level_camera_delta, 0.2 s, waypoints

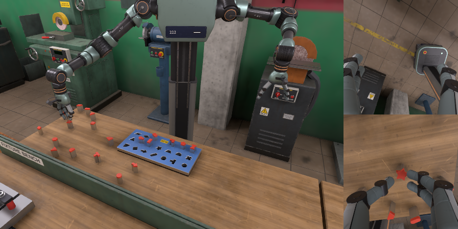R -567 651 1015, 0 100 0, -84 0 55, 22, tips 0 -20 146, 12 19 147, -12 19 147. L 543 540 1043, 0 100 0, -100 0 2, 126, tips 0 75 145, 12 -74 147, -12 -74 147. Base. Camera 730, 0 53 85, 100 0 0

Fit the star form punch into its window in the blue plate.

R500506501500500500501t500500500i500501500m500500500 L500500500 B500500500
